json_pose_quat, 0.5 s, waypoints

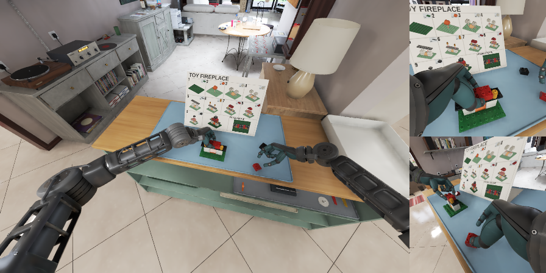R 596 -183 55, -36 59 -73, 85 52 0, 19, tips 15 23 125, 15 71 126, 6 44 74, -10 40 66. L 626 57 74, -1 -53 -85, -100 4 -2, 13, tips 16 -28 124, 15 -68 125, 6 -45 63, -10 -43 56. Base. Camera 234 16 618, 61 13 -78, 21 -98 0
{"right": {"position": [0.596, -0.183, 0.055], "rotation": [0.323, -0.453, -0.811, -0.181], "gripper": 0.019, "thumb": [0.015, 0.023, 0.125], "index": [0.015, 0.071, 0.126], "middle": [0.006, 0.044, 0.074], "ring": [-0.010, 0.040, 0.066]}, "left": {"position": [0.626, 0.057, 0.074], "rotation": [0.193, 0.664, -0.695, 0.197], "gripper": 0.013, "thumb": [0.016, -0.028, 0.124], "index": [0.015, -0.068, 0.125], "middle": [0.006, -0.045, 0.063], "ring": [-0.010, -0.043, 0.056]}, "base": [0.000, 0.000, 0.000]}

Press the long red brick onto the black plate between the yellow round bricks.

{"right": {"position": [0.596, -0.184, 0.055], "middle": [0.006, 0.044, 0.073]}, "left": {"position": [0.620, 0.058, 0.048], "rotation": [0.193, 0.666, -0.695, 0.193], "gripper": 0.000, "thumb": [0.018, -0.059, 0.112], "index": [0.020, -0.039, 0.113], "middle": [0.006, -0.044, 0.063]}}
